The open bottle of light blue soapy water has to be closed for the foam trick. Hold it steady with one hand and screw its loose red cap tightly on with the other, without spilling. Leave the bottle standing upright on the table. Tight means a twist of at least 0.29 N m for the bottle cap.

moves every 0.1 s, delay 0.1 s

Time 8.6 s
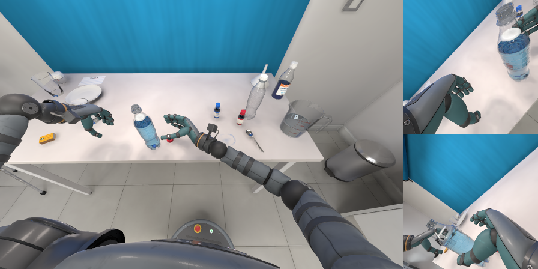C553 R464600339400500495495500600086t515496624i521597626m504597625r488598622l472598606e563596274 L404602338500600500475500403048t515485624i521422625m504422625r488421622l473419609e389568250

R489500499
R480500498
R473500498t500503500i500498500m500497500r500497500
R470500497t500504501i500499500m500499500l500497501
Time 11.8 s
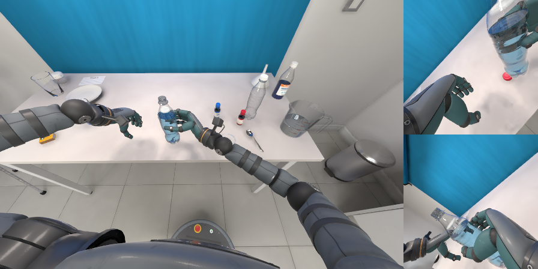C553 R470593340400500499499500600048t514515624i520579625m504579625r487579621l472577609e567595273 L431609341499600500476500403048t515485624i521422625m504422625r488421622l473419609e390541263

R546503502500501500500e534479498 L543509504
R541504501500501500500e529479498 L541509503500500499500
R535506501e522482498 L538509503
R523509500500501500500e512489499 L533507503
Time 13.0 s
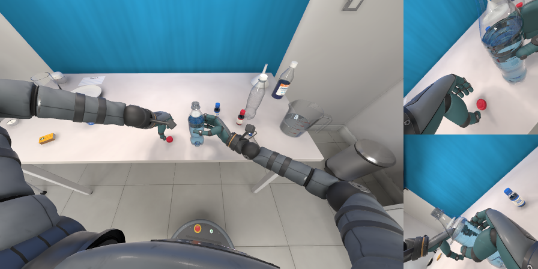C553 R494601341400500502502500600048t516515624i521579625m504579625r487579621l472577609e584585269 L461616345500600500476500403048t515485624i521422625m504422625r488421622l473419609e409528291

hold
hold
Rt500527494r501496500 L500500499
hold
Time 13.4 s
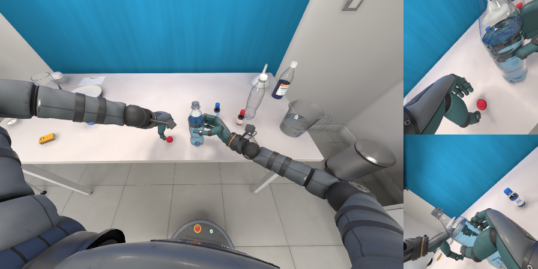C553 R494601341400500502502500600048t516515624i521579625m504579625r487579621l472577609e584585270 L461616345500600500476500403048t515485624i521422625m504422625r488421622l473419609e409528291

hold
L500504499t500499500i500502500m500501500r500502500l500501500
L500509499t500496500l500502500
L500517499t500499500m500501500l500501500e505509508
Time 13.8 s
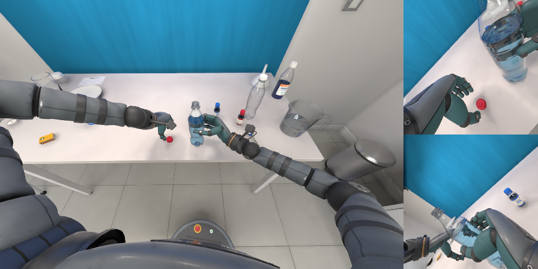C553 R494601341400500502502500600048t516515624i521579625m504579625r488579622l472577609e584585270 L460618345500600500476500403047t515484624i521422625m504422625r488422622l473419609e409529291

L500522499t500495500i500502500m500502500l500501500e507510510
L501520499t500501500i500500501m500501500e508509510
Rt499527494 L501514499i500499500e507506508
L500509499i500499500m500499500e508502507
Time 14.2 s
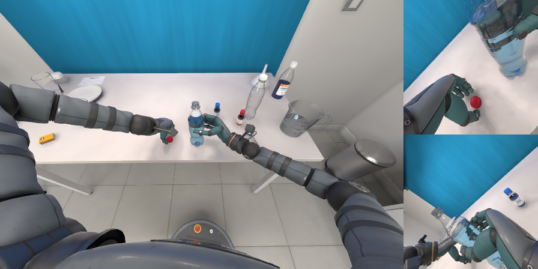C553 R494601341400500502502500600048t516515624i521579625m504579625r488579622l472577609e584585269 L461627345500600500476500403044t515482624i521423626m504424625r488423622l473421609e412534295

L500506499e508499506
L500503499e506499504
Le503500502
hold
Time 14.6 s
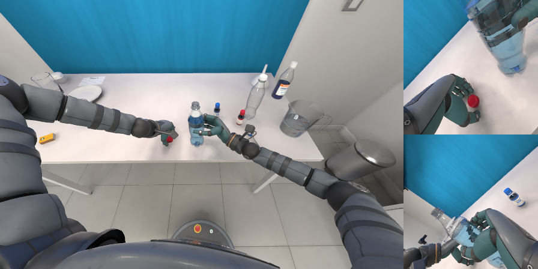C553 R494601341400500502502500600048t516515624i521579625m504579625r488579622l472577609e584585270 L460629345500600500476500403045t515483624i521423625m504423625r488423622l473421609e414533296

hold
L501500499t500494500i500506500m500506500r500506500l500505500
Rt498527494 L502500499t500495500i500505500m500505500r500505500l500504500e504499503
Lt500495500i500505500m500505500r500505500l500504500e505498503
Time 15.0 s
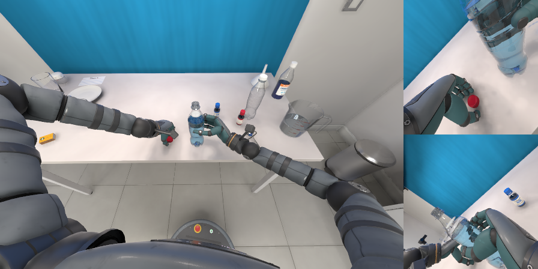C553 R494601341400500502502500600048t516515624i521579625m504579625r488579622l472577609e584585270 L461629345500600500476500403038t515480624i521427626m504427625r488427622l473424609e414533297

Lt500496500i500506500m500505500r500505500l500504500
Lt500496500m500505500r500505500l500504500
Lt500496500i500506500m500505500r500505500l500505500
Lt500496500i500506500m500505500r500505500l500505500
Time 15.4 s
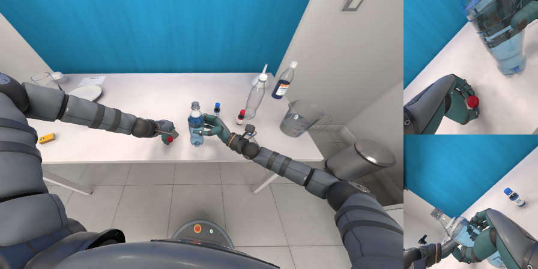C553 R494601341400500502502500600048t515515624i521579625m504579625r488579622l472577609e584585270 L461629345500600500476500403029t515476624i521432626m504432625r488432622l473428609e414533297

Lt500499500i500506500m500505500r500505500l500505500
Lt500495499i500503499m500501499r500505500l500507500
Lt501484495i500507497m500503498r500504500
Lt503473491i499512495m500505497
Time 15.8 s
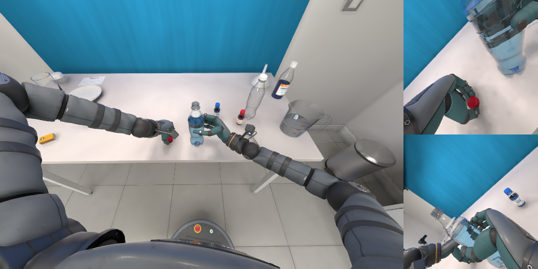C553 R494601341400500502502500600048t515515624i521579625m504579625r488579622l472577609e584585270 L461629345500600500476500403025t515475624i521435625m504434625r488438622l472436609e414533297

Lt503471490i499515495m500507497
L500497499501499500500t503474491i499516495m500509497
L500494499501498500500
L500488499500495500500
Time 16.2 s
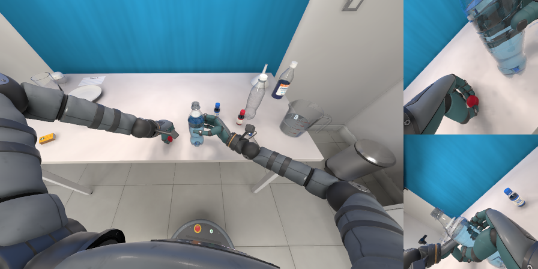C553 R494601341400500502502500600048t515515624i521579625m504579625r488579622l472577609e584585270 L461628345500600501477501403023t515472624i521434625m503434625r488440622l472437609e414532296

L500483499500491500500t502475491
L499477498500487500500
L497472497500484500500
L494467497500483500500e504475492
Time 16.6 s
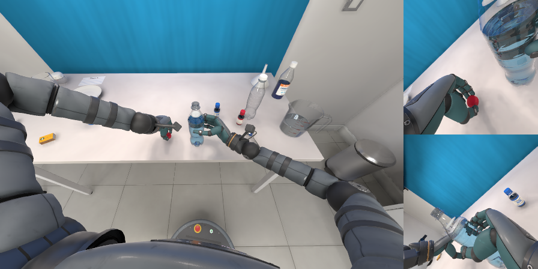C553 R494601341400500502502500600048t515515624i521579625m504579625r488579622l472577609e584585270 L460620345500600501493501400023t515472624i521434625m503434625r488440622l472437609e414528295

L491463496500482500500e502474488
L490461495500482500500e495482485
R500500499 L489461495500482500500e493487485
R500497499 L489461495499482500500e497485486
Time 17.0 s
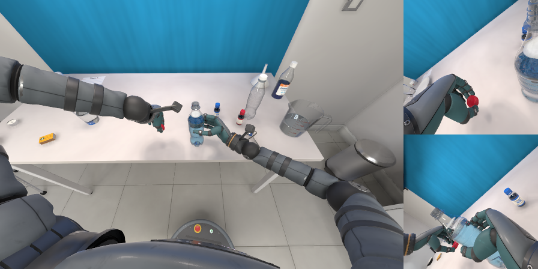C553 R494601341400500502502500600048t515515624i521579625m504579625r488579622l472577609e584585270 L456603343501600501520501402023t515472624i521434625m503434625r488440622l472437609e413518289

R498494499 L490461495499483500500
R492491499 L490461495500483500500
R483488498501499501500 L490461495500482500500e500488490
R473491496501497501500i500487498r500495499l500498500 L489462494500482500500e499493493
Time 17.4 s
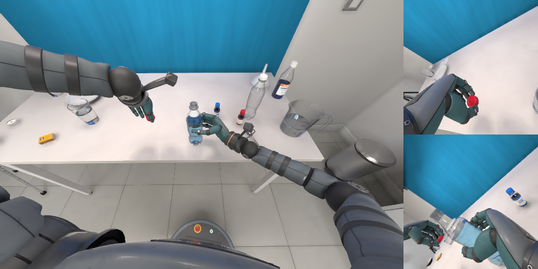C553 R491599341400500502502500600048t512515624i521578625m504579625r488580622l472577609e584585269 L451586341501600501546500411023t515472624i521434625m503434625r488440622l472437609e412511282

R466495496501497501500 L489463494500482501500e502492494
R461498497501497500500 L491466495500482501500
R459498497501496500500t503527494 L493470496500483500500e508492499
R459498497501496500500 L494476497500483500500e507497504
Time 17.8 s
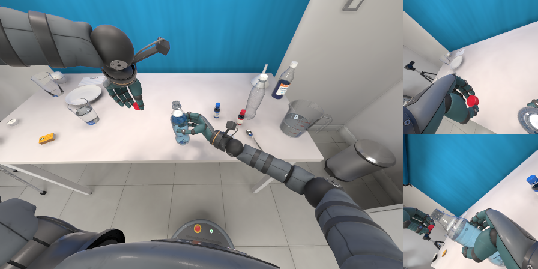C553 R473598340400500496496499600048t512515624i521578625m504579625r487579622l472577609e572590275 L446569339500600501571500429023t515472624i521434625m503434625r488440622l472437609e413506278

R459498497501496500500 L495482497499482500500e510496507
R460499497501496500500 L498488497499482500500e513494508
R461499496500496500500t504527494l500499500 L500492498500483500500e513498510
R466499496500496500500 L500497499500483500500e511503513
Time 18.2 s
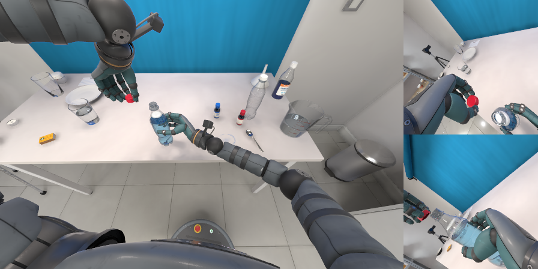C553 R457598339400500490490498599048t513515624i521578625m504579625r487579622l472577609e561590279 L445564339501600500586499448023t515472624i521434625m503434625r488440622l472437609e416505279

R472501497501497500500 L500499499500482500500
R481504498 L501499498500484501500
R489506497 L502499498500486501500
R496506498 L501500498500489500500
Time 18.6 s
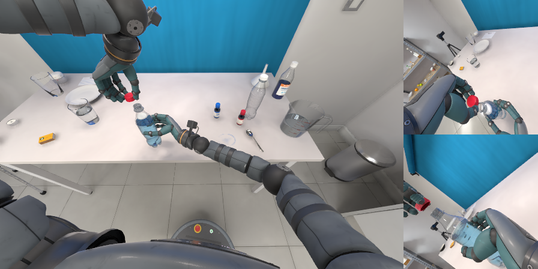C553 R446599338401500486486497599048t514515624i521578625m504579625r487579621l472576609e550589282 L445563338500600500596500471023t515472624i521434625m503434625r488440622l472437609e421504283

R499504499 L501500499500493500500t502476492i499517495
hold
R501502498 L500500499500499500500
hold
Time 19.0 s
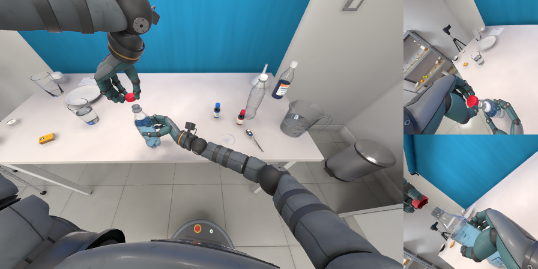C553 R445601338401500487487497599048t516515624i521579625m504579625r488579621l472576609e547590282 L445563339500600500598500480023t515472624i521434626m503434625r488440622l472437609e424504285

hold
L502508499
L502515500
L502514500
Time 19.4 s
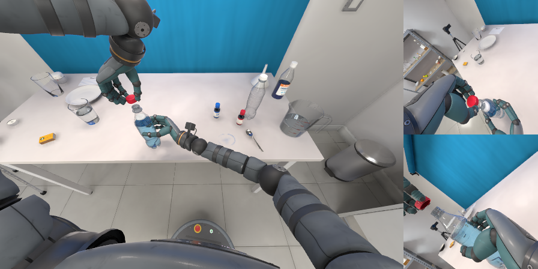C553 R445601338401500487487497599048t516515624i521579625m504579625r488579621l472576609e547590282 L445566339500600500598500481023t515472624i521434626m503434625r488440622l472437609e424504286

L501510499
L501508499e499506505
L501506499
Rt499527494i500486498l501501500 L501505499
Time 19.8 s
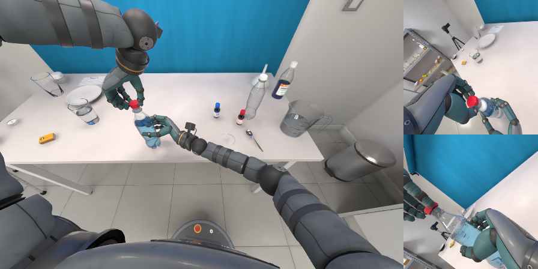C553 R445601338401500487487497599048t516515624i521579625m504579625r488578621l472576609e547590282 L445570339500600500598500481023t515472624i521434626m503434625r488440622l472437609e424506288

L501505499
L501504498t501476492m501510496
L501502498
Rl500499500 L501503499
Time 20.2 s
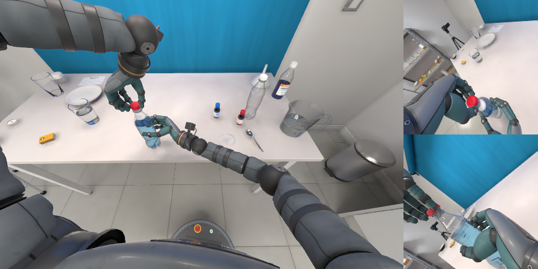C553 R445601338401500487487497599048t516515624i521579625m504579625r488578621l473577609e547590283 L445572339500600500598500481023t514472624i521434626m503434625r488440622l472437609e424507288

hold
hold
hold
Rt498527494 L501502498500512500500t502477493i499515495
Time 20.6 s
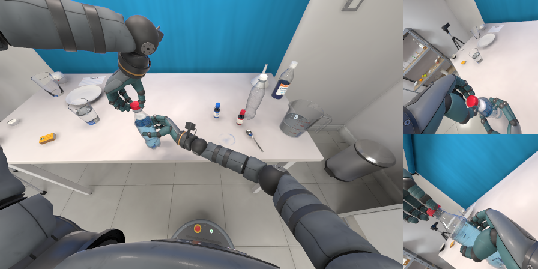C553 R445601338401500487487497599048t516515624i521579625m504578625r488578621l473576609e547590283 L445572340500600501598500481023t514472624i521434625m503434625r488440622l472437609e424507289

L502502498500524500500
L501503497500534500500t502479493i499514495m501509497
L501503497500543500500m501508497
L502502497499549500500i500513496e458522476
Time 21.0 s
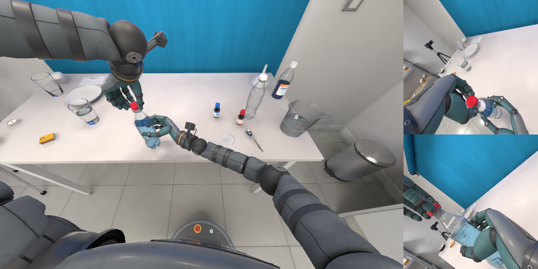C553 R445601338401500487487497599048t516515624i521579625m504578625r488578621l473576609e547590283 L445572339500600501583500444023t514473624i520435625m503434625r488440622l472437609e417508284

L502502497499552500500
L501503497500552500500
Rt497527494 L501503497501551500500t502480494
L501502497501549501500
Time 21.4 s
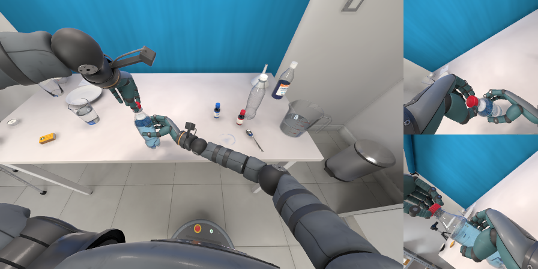C553 R445601339401500487487497599048t516515624i521579625m504579625r488578621l473576609e548590283 L445572339501600500512500401023t514473624i521435625m504434625r488440622l472437609e396524270

L501502497500545501500
L500503498500544500500
L500502498500543500500
L499502498500542500500
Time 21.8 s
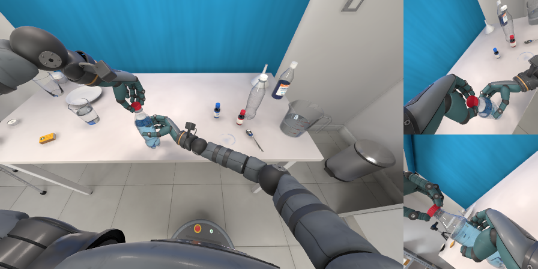C553 R445601339401500487487497599048t516515624i521579625m504579625r488578621l473576609e548590283 L445572338500600500454500411023t514473624i521435625m504434625r488440622l472437609e392532266

L499502498501542500500e504501511
L499502499501543500500
L500502499500545500500e513493524
L500502499500549500500
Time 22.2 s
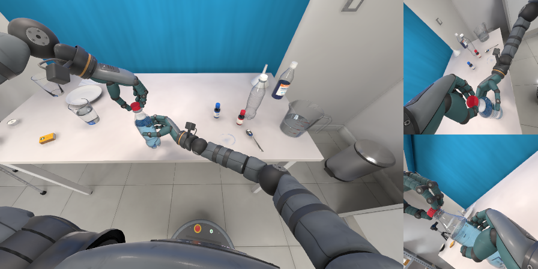C553 R445601339401500487487497599048t516515624i521579625m504579625r488578621l473576609e548590283 L445572338500600500410500456023t515473624i521435625m504434625r488440622l472437609e393532270

L499502499501553500500
L499502500501555500500
L500502500500552500500
L500502500500545500500
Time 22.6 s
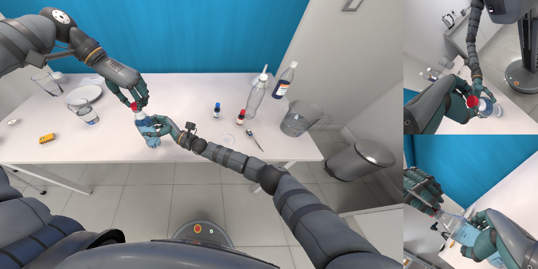C553 R445601339401500487487498599048t516515624i521579625m504579625r488578621l473576609e548590283 L444572338500600501405500532023t515473624i521435625m504434625r488440622l472437609e404528285

L500502499500533500500t501487497i499508498m501505499
Lt500497500i500502500m500501500
L501502499500496500500t500501500i500499500m500499500r500499500l500499500
L501502499500476501500t500501500i500499500m500499500r500498500l500498500
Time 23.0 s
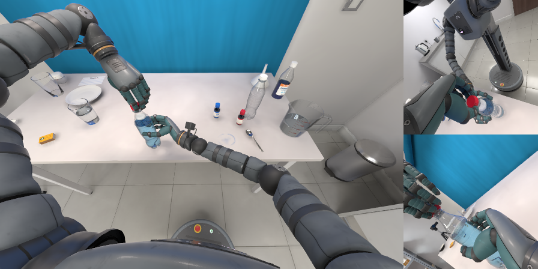C553 R445601338401500487487498599048t516515624i521579625m504579625r488578621l473576609e547590283 L444572338501600500423500564025t515474624i521434625m504433625r488440622l472437609e414527294

L501502498500462501500t500502500i500498500m500498500r500497500l500497500
L501500498500454500500t500502500i500498500m500497500r500497500l500497500
L502499498500451499500t500505500i500495500m500495500r500492500l500492500
Rt496527494 L503499498501450499500t500504500i500495500r500490500l500490500
